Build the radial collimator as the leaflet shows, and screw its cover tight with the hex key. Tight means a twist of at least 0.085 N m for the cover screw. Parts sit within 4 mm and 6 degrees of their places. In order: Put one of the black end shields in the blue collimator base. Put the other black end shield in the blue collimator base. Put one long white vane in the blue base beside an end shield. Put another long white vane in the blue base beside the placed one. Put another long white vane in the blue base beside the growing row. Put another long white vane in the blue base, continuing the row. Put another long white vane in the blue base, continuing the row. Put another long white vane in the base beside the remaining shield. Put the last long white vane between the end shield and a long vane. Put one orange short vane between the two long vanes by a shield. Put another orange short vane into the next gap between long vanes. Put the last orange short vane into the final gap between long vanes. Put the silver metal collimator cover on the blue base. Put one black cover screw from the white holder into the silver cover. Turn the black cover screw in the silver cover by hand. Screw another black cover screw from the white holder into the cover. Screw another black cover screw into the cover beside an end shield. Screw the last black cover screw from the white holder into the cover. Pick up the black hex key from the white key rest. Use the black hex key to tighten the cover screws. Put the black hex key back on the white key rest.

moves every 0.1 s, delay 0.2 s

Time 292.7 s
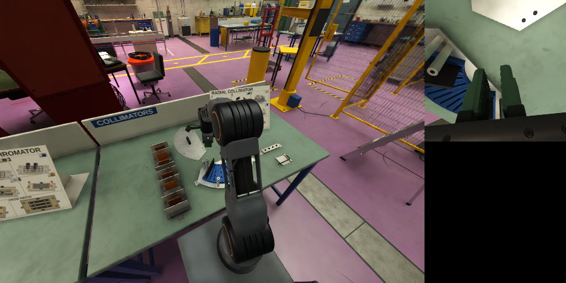C545 R490640390501600500491500600016e514550320

R438501515500489501500
R438501515501489501500
R438500515501489501500
R438500515500489500500
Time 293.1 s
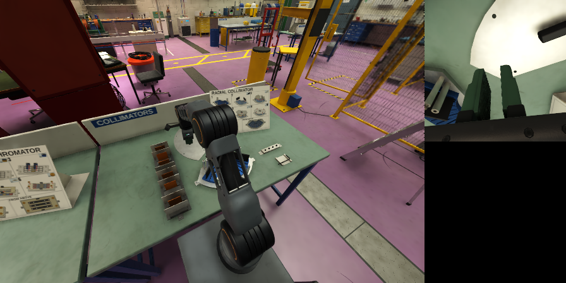C545 R464640396500600500475500597016e501559327

R441501514500490500500
R446503513500490501500
R462509509500493501500
R479516505500496501500
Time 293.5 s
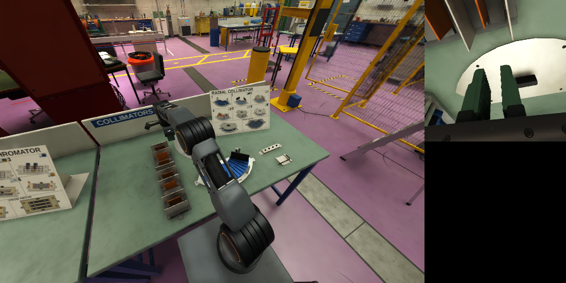C545 R438640401501600500460501592016e488577334

R492512503
hold
R500501501501500500500
hold
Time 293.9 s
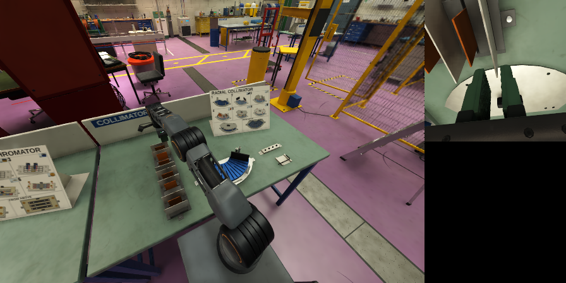C545 R432645403500600500457500590016e484584336

hold
R500507500
R500514500499500500500
R500516500
